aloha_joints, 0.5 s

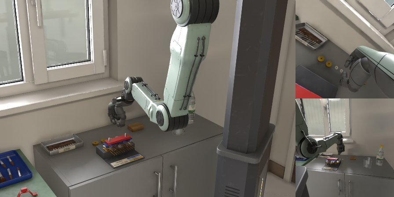R joints 37 9 88 7 -63 -11, 547 -300 887, -3 2 -100, 89 -45 -3, 7, tips 22 37 128, 24 73 130, 8 52 89, -13 48 80. Torso joints 795. Base. Camera -319 1050 1653, 43 -83 -36, -88 -47 2
[0.645, 0.158, 1.541, 0.120, -1.097, -0.197, 0.06, 0.022, 0.037, 0.128, 0.024, 0.073, 0.130, 0.008, 0.052, 0.089, -0.013, 0.048, 0.080, 0.795, 0.000, 0.000, 0.000]

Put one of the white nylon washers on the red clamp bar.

[0.675, 0.258, 1.196, 0.167, -0.824, -0.274, 0.04, 0.022, 0.039, 0.128, 0.024, 0.074, 0.130, 0.007, 0.052, 0.090, -0.013, 0.049, 0.080, 0.795, 0.000, 0.000, 0.000]
